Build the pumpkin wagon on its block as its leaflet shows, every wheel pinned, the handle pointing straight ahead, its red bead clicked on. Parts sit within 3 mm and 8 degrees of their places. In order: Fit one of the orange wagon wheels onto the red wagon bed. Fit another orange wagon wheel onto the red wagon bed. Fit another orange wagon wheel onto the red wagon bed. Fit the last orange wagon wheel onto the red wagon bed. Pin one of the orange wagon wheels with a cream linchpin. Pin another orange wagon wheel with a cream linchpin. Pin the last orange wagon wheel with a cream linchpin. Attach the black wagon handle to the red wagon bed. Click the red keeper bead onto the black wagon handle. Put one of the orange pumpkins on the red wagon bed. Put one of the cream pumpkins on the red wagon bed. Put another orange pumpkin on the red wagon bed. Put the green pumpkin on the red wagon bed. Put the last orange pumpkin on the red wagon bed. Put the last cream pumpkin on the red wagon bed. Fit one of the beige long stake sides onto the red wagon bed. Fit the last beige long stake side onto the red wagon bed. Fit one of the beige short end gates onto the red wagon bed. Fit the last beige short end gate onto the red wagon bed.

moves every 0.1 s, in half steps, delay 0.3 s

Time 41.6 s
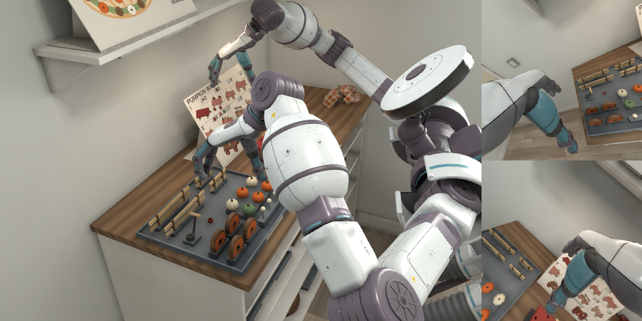C532 R486633589500600500403500524119t521486652i530630654m506630655e582632658 L485642467501600500597499475119t521514652i530370654m506370654e543645366

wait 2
Ri501500500m501500500
Ri503500500m502500500
Rm503500500
Ri502501500
hold
Ri501500500
hold
Ri500498501
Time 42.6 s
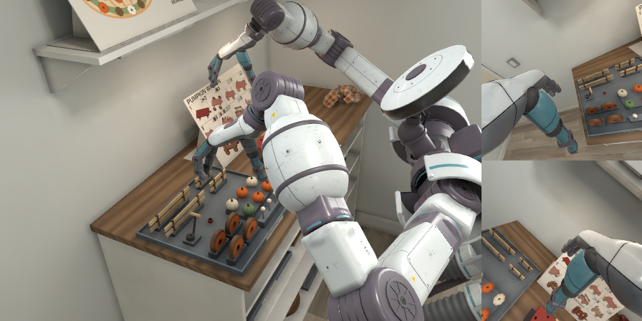C532 R486633589500600500403500524119t521486652i533630653m509630655e582632658 L485642467501600500597499475119t521514652i530370654m506370654e543645366

R500496500t500503501i500494501m500496500
R500488500t500507501i500490501m500493500
R500486500t500510501i500490500m500490500
Rt500510500m500490500
Rt500510500i500494499m500490500
Rt500510500i500492500m500490500
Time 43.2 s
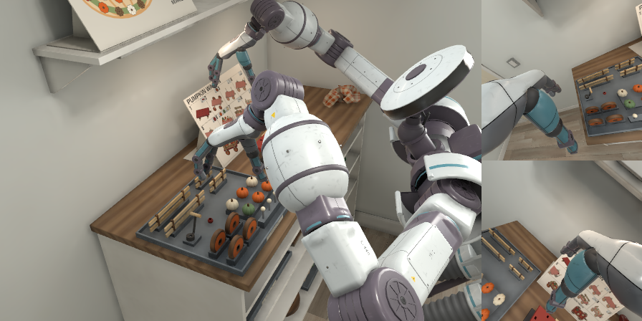C532 R486632589500600500403500524114t521490653i533622656m509626654e581631658 L485642467501600500597499475119t521514652i530370654m506370654e543645366

Rt500510500i500490500m500489500
Rt500511500i500490500m500489500
Rt500511500i500490500m500489500
R500502500t500511500i500490500m500489500 L500502500
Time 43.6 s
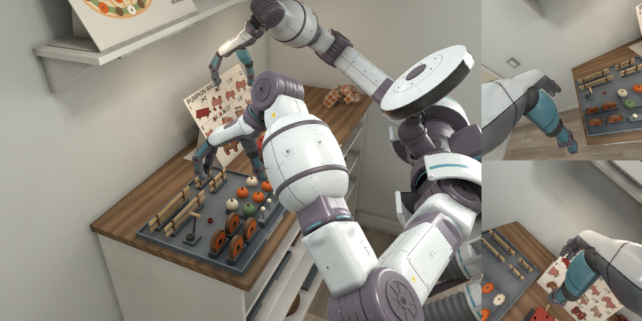C532 R486631589500600500403500524089t522503653i533612655m509613654e581631657 L485642467501600500597499475119t521514652i530370654m506370654e543645366

Rt500510500i500489500m500489500e504494502 Le505494496
Rt500509500i500489500m500489500e505488503 Le507488495
Rt500509500i500489500m500490500e507486504 L500500500e508484493
Rt500509500i500493500m500490500e507488504 Le508486493
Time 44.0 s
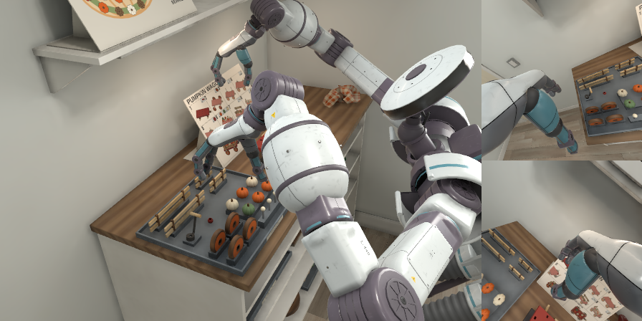C532 R486631589500600500403500524061t521517653i533598655m509599655e581631657 L485643467501600500597499475119t521514652i530370654m506370654e543645366

Rt500510500i500494500m500495500e509486505 Le511484492
Rt500499500i500498500m500499500e509484505 Le511482492
R500502500t500505499i500494499m500496499e508482506 Le511480492
Rt500501500i500498500m500499500e510478507 Le513474491
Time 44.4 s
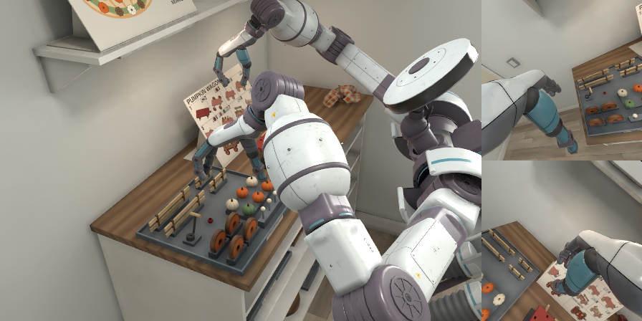C532 R486631589500600500403500524036t521528653i533585655m509585655e583628658 L485643467501600500597499475119t521514652i530370654m506370654e545642365

Rt500504500m500498500e511476505 Le514472489
Rt501509498i500495499m500496499e509478505 Le514474489
Rt499500500i501500500m500499500e509480505 Le511474492
Rt499499500i500501500e509478505 Le513474491
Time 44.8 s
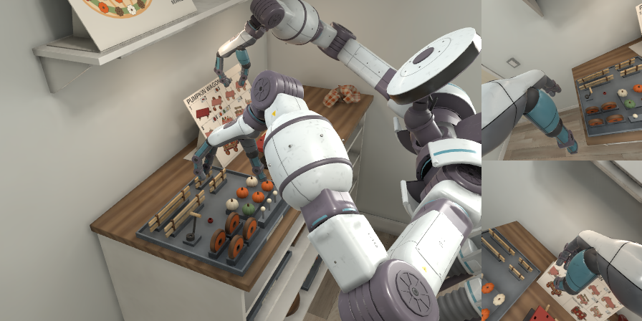C532 R486631589500600500403500524026t522534653i533580654m509581654e584624659 L485643467501600500597499475119t521514652i530370654m506370654e547638363

Re509480505 Le511476492
Re509480505 L500500500e511476492
Re509478505 Le511476492
Re507478504 L500502500e511474492
